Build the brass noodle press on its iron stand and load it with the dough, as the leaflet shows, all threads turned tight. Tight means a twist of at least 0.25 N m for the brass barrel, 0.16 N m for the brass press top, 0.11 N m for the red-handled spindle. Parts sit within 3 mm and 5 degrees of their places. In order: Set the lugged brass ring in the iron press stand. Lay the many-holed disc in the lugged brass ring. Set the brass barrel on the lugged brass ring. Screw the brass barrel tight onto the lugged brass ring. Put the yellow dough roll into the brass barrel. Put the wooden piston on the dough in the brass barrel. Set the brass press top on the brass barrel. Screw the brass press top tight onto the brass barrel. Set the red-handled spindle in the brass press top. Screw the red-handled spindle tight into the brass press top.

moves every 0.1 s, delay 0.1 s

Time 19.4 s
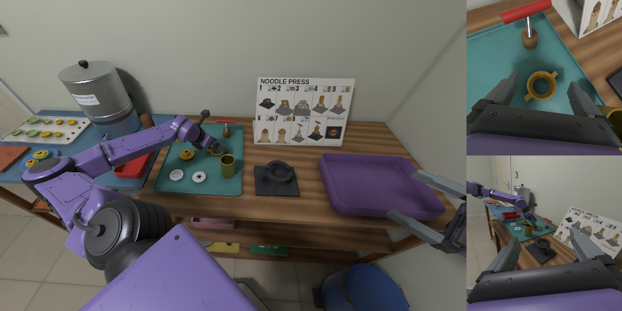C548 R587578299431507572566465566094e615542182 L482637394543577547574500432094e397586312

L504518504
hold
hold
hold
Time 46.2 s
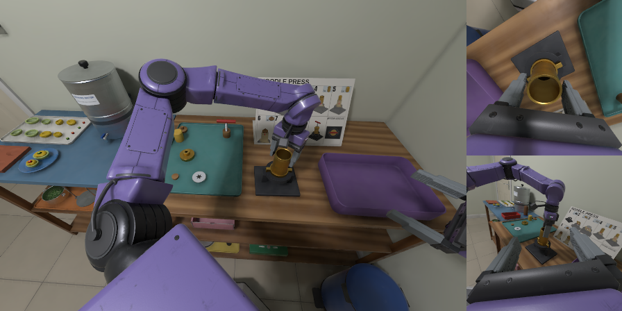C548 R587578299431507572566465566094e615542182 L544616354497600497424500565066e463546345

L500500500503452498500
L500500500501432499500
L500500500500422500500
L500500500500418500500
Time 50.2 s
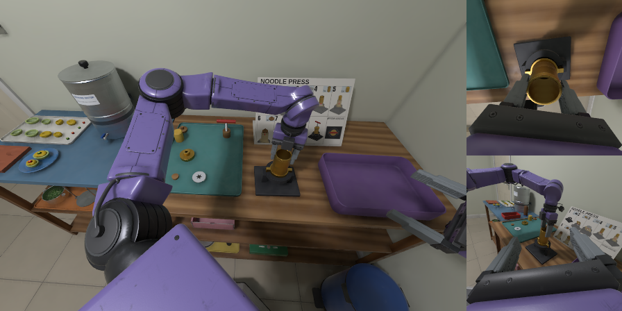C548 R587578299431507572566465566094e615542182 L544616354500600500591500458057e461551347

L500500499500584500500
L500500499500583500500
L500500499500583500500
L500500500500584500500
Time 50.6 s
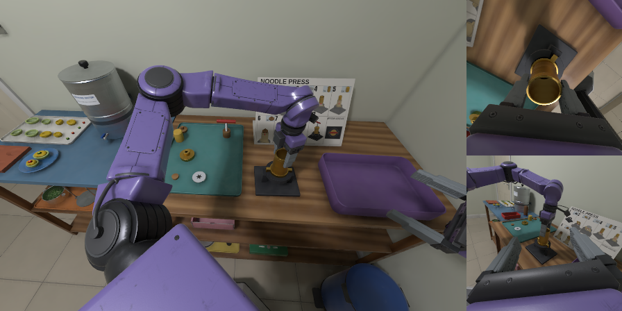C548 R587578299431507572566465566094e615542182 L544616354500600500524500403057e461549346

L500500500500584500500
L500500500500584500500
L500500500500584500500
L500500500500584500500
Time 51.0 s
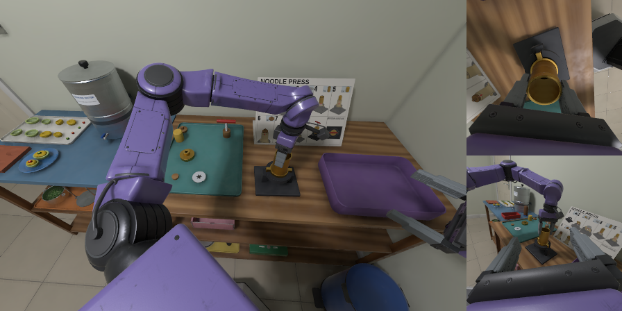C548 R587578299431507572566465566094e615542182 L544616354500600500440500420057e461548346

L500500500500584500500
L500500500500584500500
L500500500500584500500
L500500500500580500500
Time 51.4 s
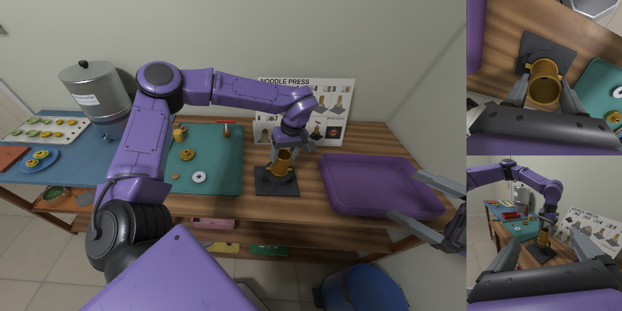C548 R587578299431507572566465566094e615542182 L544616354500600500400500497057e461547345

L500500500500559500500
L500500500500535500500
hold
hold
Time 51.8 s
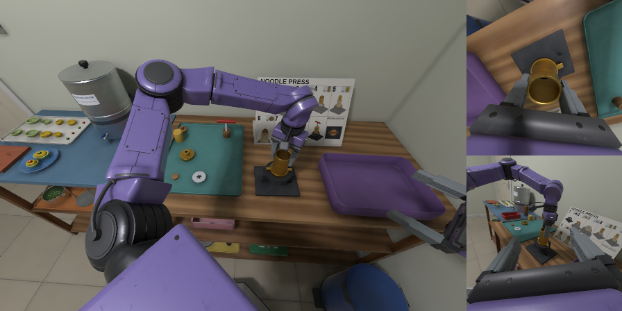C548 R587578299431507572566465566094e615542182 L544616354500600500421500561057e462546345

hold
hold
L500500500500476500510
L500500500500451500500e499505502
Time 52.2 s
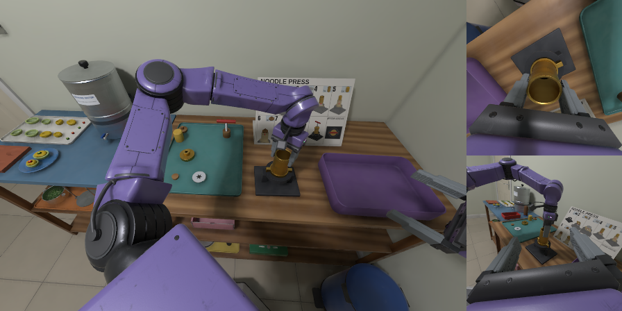C548 R587578299431507572566465566094e615542182 L544616354500600500424500565057e462546345

L500500500500430500500
L500500500500421500500
L500500500500418500500
L500500499500417500500
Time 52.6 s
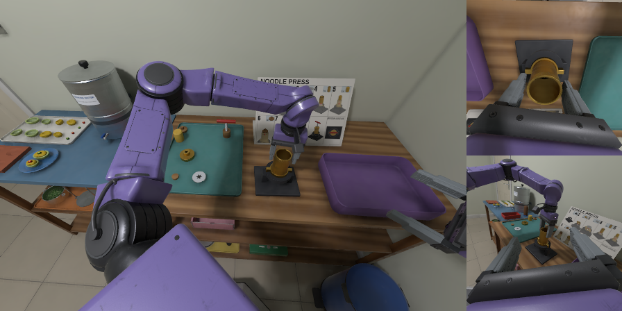C548 R587578299431507572566465566094e615542182 L544616354500600500401500512067e461547345

L500500499500416500500
L500500500500416500500
L500500500500416500500
L500500500500417500500
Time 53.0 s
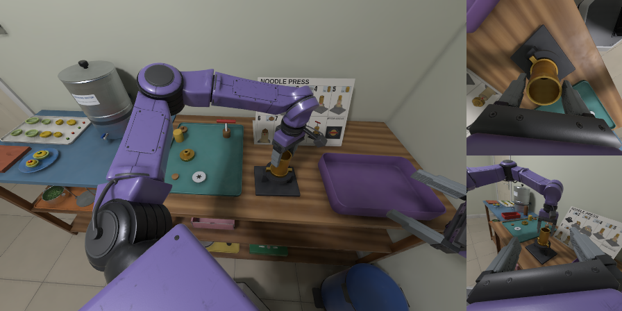C548 R587578299431507572566465566094e615542182 L544617354500600500428500431067e461548346

L500500500500417500500
L500500500500416500500
L500500500500416500500
L500500500500416500500
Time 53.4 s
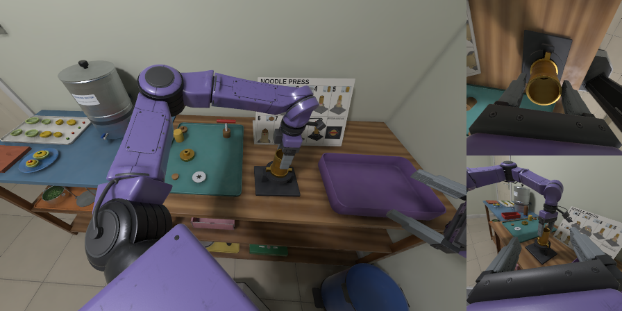C548 R587578299431507572566465566094e615542182 L544617354500600500508500400067e461549346

L500500500500416500500e498507502
L500499500500417500500
L500500500500417500500
L499500500500417500500
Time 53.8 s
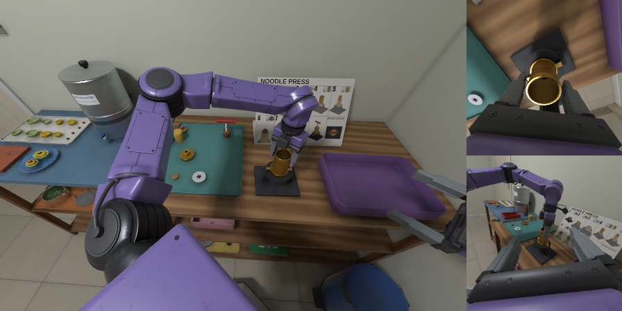C548 R587578299431507572566465566094e615542182 L544616354500600500582500443067e461551347

L500500500500416500500
L500500499500416500500
L500500500500416500500
L500500500500420500460
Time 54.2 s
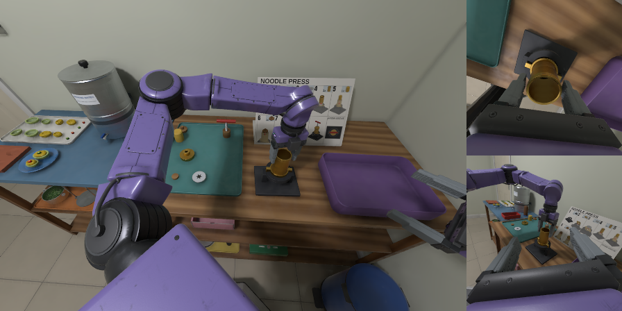C548 R587578299431507572566465566094e615542182 L544616354500600500596500528067e460552347

L500500500500440500460
L500500500500468500460
L500500499500508500490
L500500499500543500490
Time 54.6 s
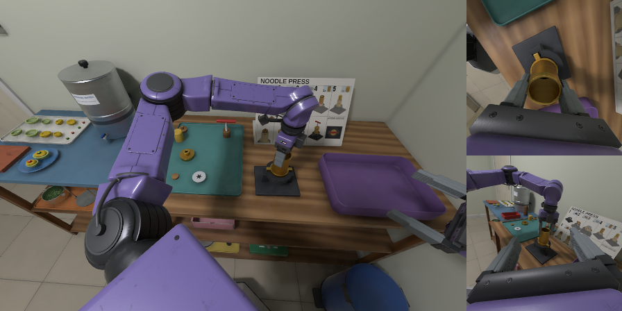C548 R587578299431507572566465566094e615542182 L544616354500600500556500583056e460553347

L500500499500566500490
L500500500500578501500
L500500500500581501500
L500500500500583500500
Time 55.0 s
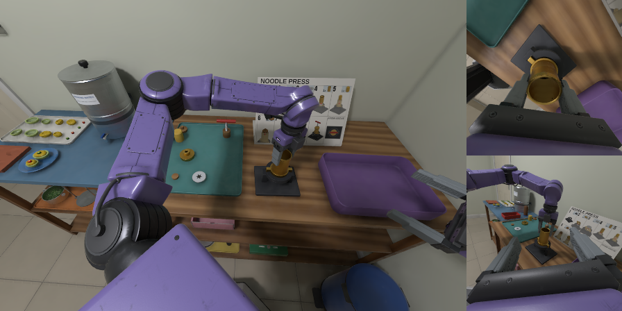C548 R587578299431507572566465566094e615542182 L544616354500600500590500543056e460552347

L500500500500584500500
L500500500500584500500
L500500500500584500500
L500500500501584500500
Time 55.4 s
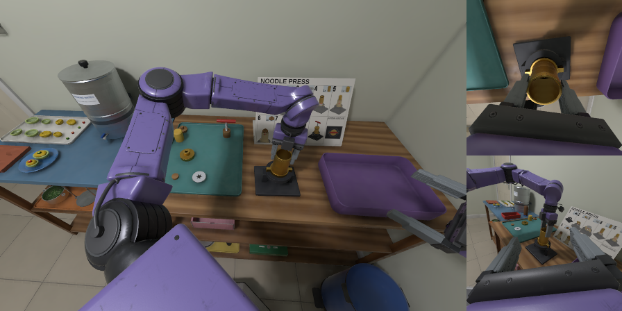C548 R587578299431507572566465566094e615542182 L544616354500600500595500468056e461550347

L500500499501584500500
L500500499501584500500
L500500500500584500500e500499500
L500500500500584500500
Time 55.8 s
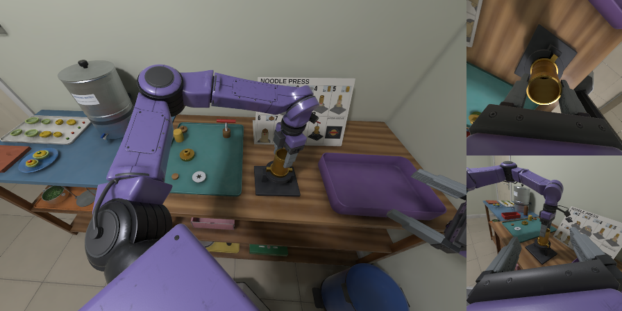C548 R587578299431507572566465566094e615542182 L544616354500600500524500403056e461549346

L500500500500583500500
L500500500500583500500
L500500499500584500500
L500500499500584500500
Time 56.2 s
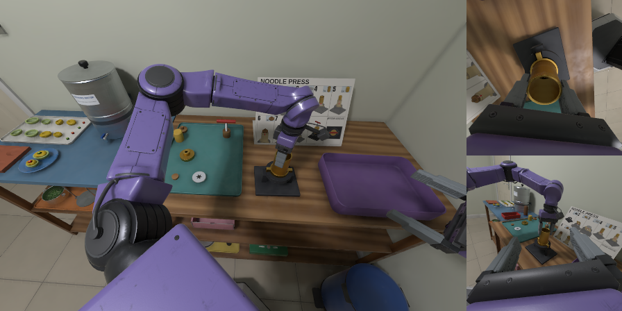C548 R587578299431507572566465566094e615542182 L544617354500600500440500420056e461548346

L500500499500584500500
L500500499500584500500
L499500499500584500500
L499500499500580500500
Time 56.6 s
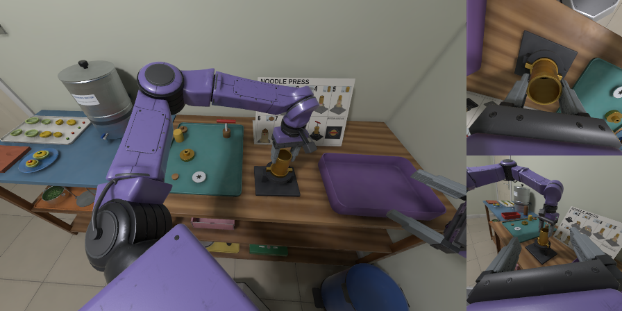C548 R587578299431507572566465566094e615542182 L544617354500600500400500496056e462547345

L499500499500559500500
L499500499500535500500
hold
hold
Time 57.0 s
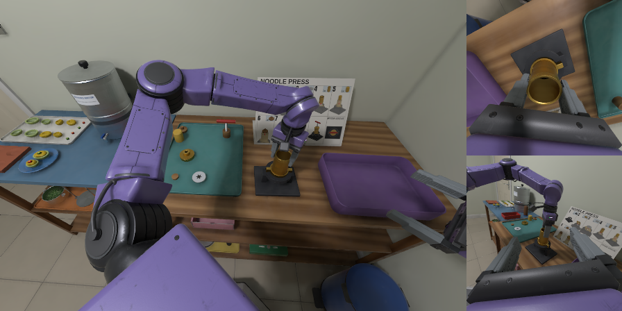C548 R587578299431507572566465566094e614542182 L544617354500600500419500559056e462546345

hold
hold
L499500499500475500510
L499500499500451500500
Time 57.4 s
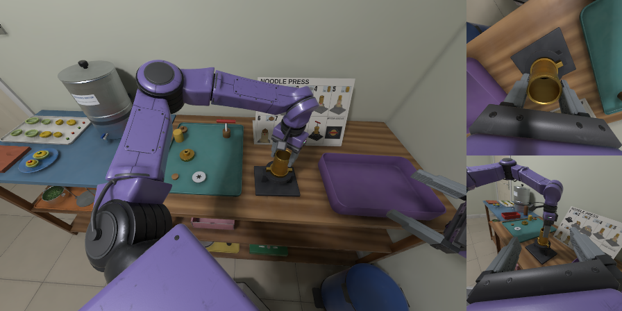C548 R587578299431507572566465566094e615542182 L544617354500600500424500565056e462546345

L500500500500430500500
L500499500500421500500
L500500501500418499500
L500500500500417499500
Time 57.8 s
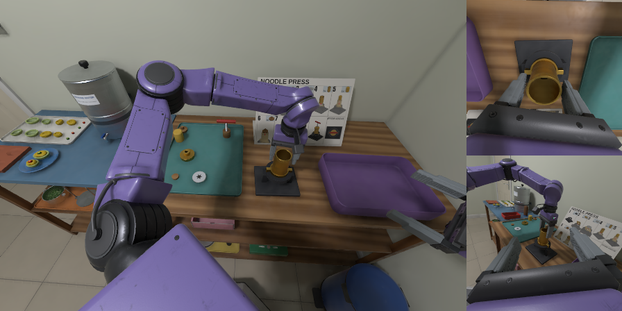C548 R587578299431507572566465566094e615542182 L544617354500600500401500512066e462547345

L500500500500416499500
L500500500500416500500
L500500500500416500500e499506502
L500500500500416500500
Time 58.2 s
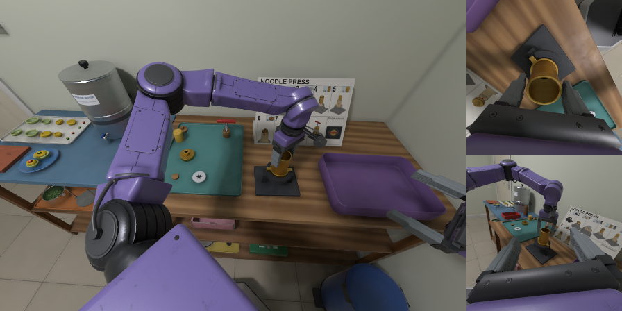C548 R587578299431507572566465566094e615542182 L544617354500600500428500431066e461548346

L500500500500416500500
L500500500500417499500
L500499500500417500500
L500499500500417500500
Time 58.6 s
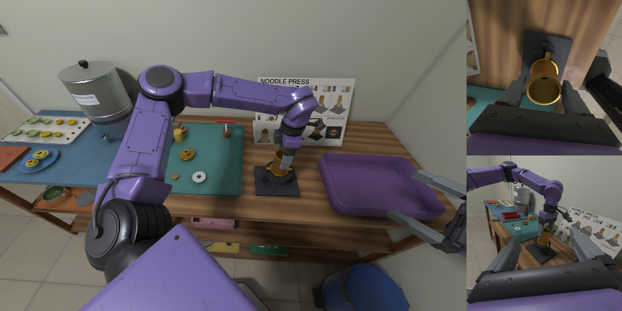C548 R587578299431507572566465566094e615542182 L544617354500600500508500400066e461549346

L500500500500416500500
L500500500500416500500
L500500500500416500500
L499500500500416500500
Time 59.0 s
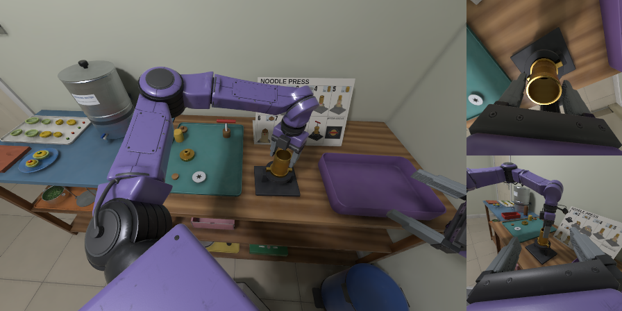C548 R587578299431507572566465566094e615542182 L544617354500600500575500434066e461550347

L500500500500416500500
L500500499500416500500e499509503
L500500499500417500500
L500500500500421500460
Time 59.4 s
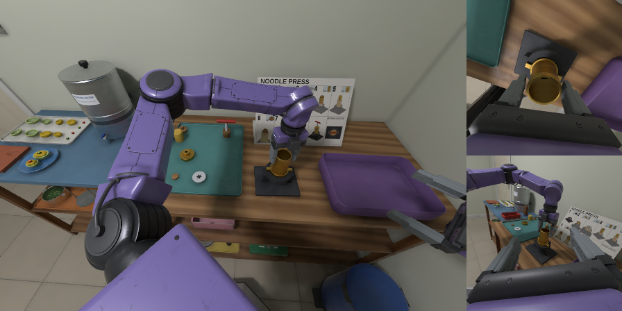C548 R587578299431507572566465566094e615542182 L544617354500600500598500517066e461552347

L500500500500441500460
L500500500500468500460
L500500500500508500490
L500500500500542500490
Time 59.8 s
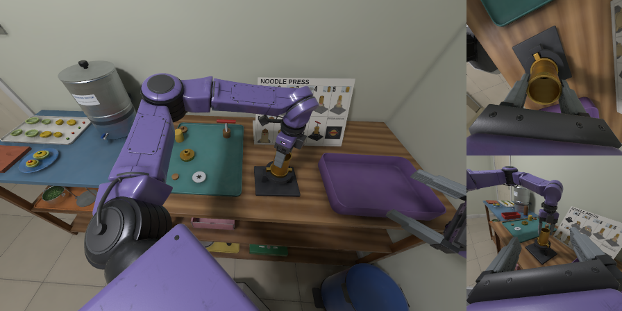C548 R587578299431507572566465566094e615542182 L544617354500600500556500583056e460554348

L500500500500566500490
L500500500500577500500
L500500500500581500500
L500500500500583500500
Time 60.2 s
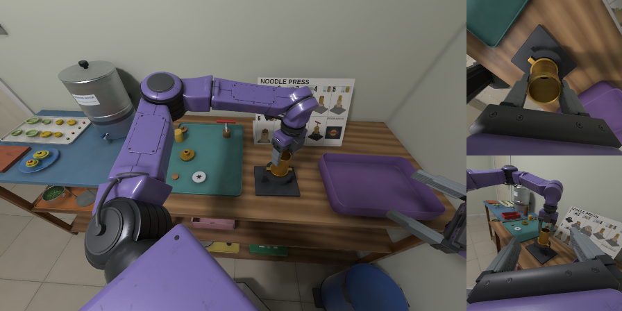C548 R587578299431507572566465566094e615542182 L544617354500600500590500543057e461553347

L500500500500584500500
L500500500500584500500
L500500500500584500500
L500500500500584500500
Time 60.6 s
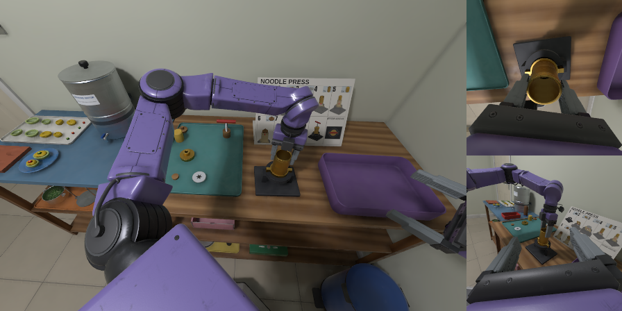C548 R587578299431507572566465566094e615542182 L544617354500600500591500457057e461551347

L500500500500584500500
L500500500500584500500
L500500500500584500500
L500500499500584500500
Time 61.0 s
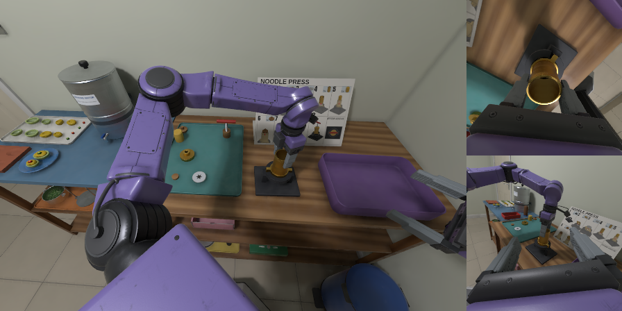C548 R587578299431507572566465566094e615542182 L544617354500600500524500403057e461549346

L500500499500583500500
L500500499500583500500
L500500499500584500500
L500500499500584500500
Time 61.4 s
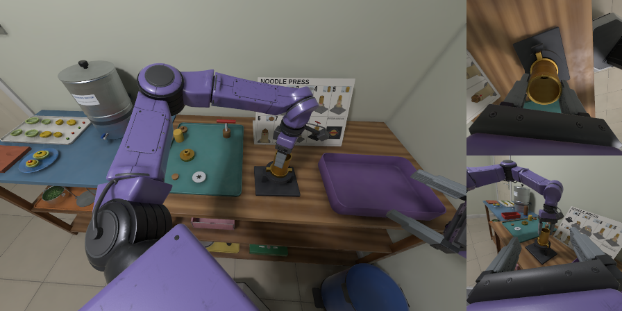C548 R587578299431507572566465566094e615542182 L544617354500600500440500420057e461548346

L500500499500584500500
L500500499500584500500
L500500499500584500500
L500500499500580500500
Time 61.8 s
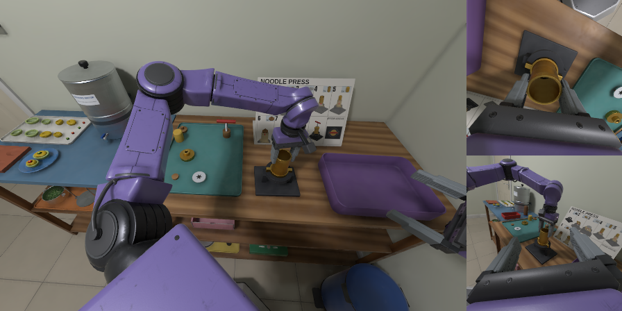C548 R587578299431507572566465566094e615542182 L544617354500600500401500485057e462547345

L500500499500559500500
L500500499500536500500
hold
hold
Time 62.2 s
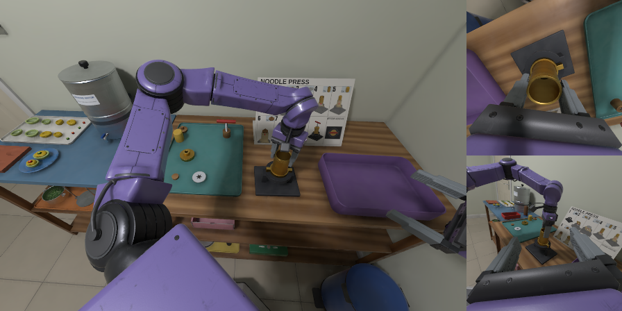C548 R587578299431507572566465566094e615542182 L544617354500600500417500556057e462546345

hold
hold
L500500500500502500515
hold
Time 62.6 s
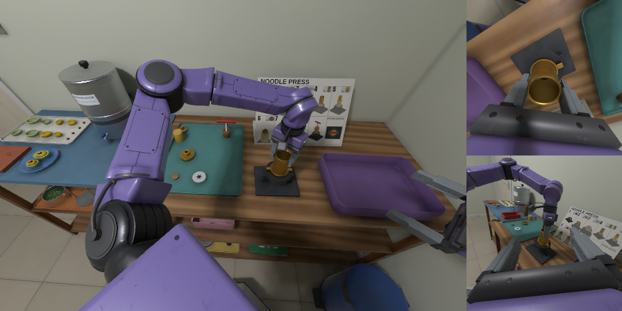C548 R587578299431507572566465566094e615542182 L544617354500600500423500564057e462546345

hold
hold
hold
hold
L500489500
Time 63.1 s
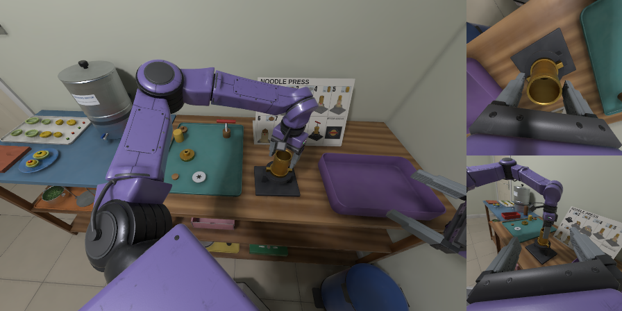C548 R587578299431507572566465566094e615542182 L544617354500600500424500565072e462546345

L500477500
L497459502500496498500
L492450505501490496500
L481459512502476491500
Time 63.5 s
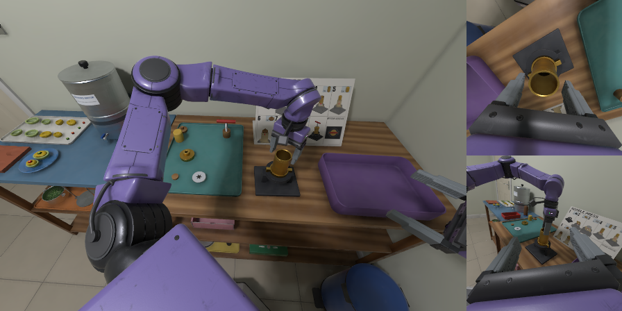C548 R587578299431507572566465566094e615542182 L543610354501600500423501564072e461544344

L470477518502463487500e447511499
L462494523502453484500
L458502526503449482500
L457504528503447481500
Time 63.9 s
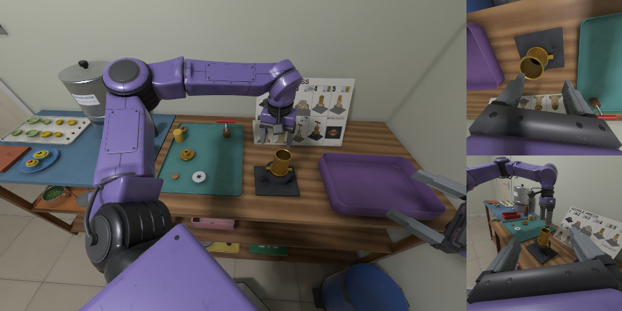C548 R587578299431507572566465566094e615542182 L535602360513599505406511531072e447545343

L457504527503447481492
L457504527503447480500
L456505528503447481500
L455505529503446481494
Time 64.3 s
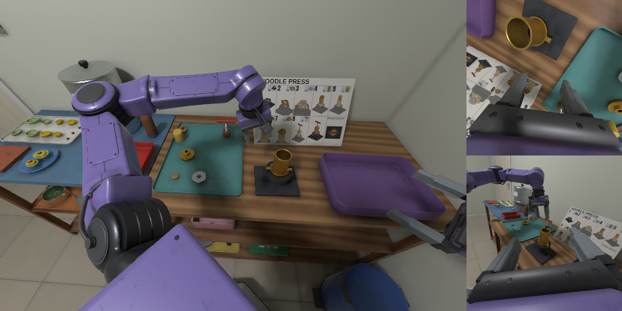C548 R587578299431507572566465566094e615542182 L521603369526594520407531478064e427555340

L454505529503446481500
L453505529504446481500
L452505529504446480500
L451505529504446479500
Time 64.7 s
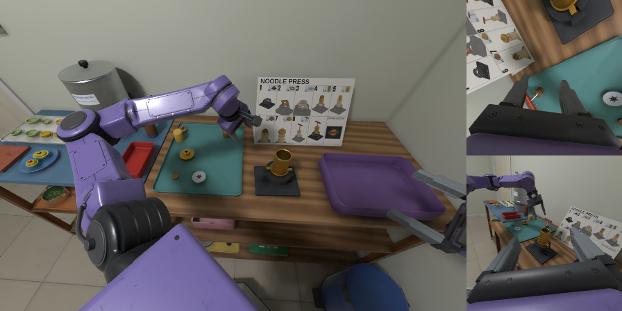C548 R587578299431507572566465566094e615542182 L507605377528587540442548435058e413569334

L450506529504447479500
L449507529504447478500
L447507529504448477500
L446508529504448476500
